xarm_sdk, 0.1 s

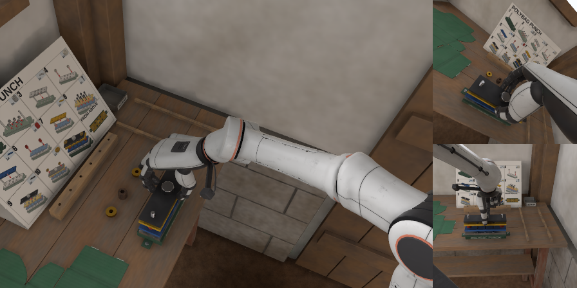R 270 -541 109, 2 -1 -100, 69 -72 2, 52, tips 21 30 177, 34 103 178, 9 104 178, -15 61 79, -31 60 72. Base. Camera 487 -39 997, -35 -52 -78, -90 42 12
arm.set_servo_cartesian([270.3, -541.3, 108.9, 178.7, -0.3, 43.6])
arm.set_gripper_position(326)
arm.move_thumb(21.2, 29.9, 176.7)
arm.move_index(33.5, 103.2, 178.0)
arm.move_middle(8.6, 103.6, 177.8)
arm.move_ring(-14.5, 60.9, 79.3)
arm.move_little(-31.4, 59.6, 71.8)
base.move(0.0, 0.0, 0.0)

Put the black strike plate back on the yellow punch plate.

arm.set_servo_cartesian([270.2, -541.0, 108.9, 178.6, -0.3, 43.6])
arm.set_gripper_position(335)
arm.move_thumb(21.1, 28.7, 176.7)
arm.move_index(33.6, 104.6, 178.0)
arm.move_middle(8.7, 104.9, 178.0)
arm.move_ring(-14.0, 60.6, 79.1)
arm.move_little(-30.8, 59.6, 71.7)
